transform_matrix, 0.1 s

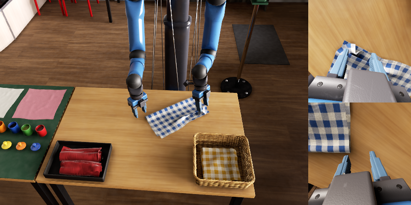R 506 -121 74, 1 6 -100, 77 -64 -3, 46. L 409 210 76, 11 17 -98, 83 -56 -1, 50. Base. Camera 1448 169 1156, -68 -15 -72, -18 98 -3
right matrix: 0.642 0.767 0.010 0.506 0.765 -0.641 0.063 -0.121 0.055 -0.032 -0.998 0.074; gripper: 0.046
left matrix: 0.551 0.827 0.109 0.409 0.810 -0.562 0.170 0.210 0.202 -0.006 -0.979 0.076; gripper: 0.050
base: 0.000 0.000 0.000

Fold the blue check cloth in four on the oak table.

right matrix: 0.645 0.764 0.010 0.505 0.762 -0.645 0.063 -0.121 0.055 -0.032 -0.998 0.073
left matrix: 0.566 0.818 0.107 0.410 0.800 -0.576 0.168 0.209 0.199 -0.010 -0.980 0.076
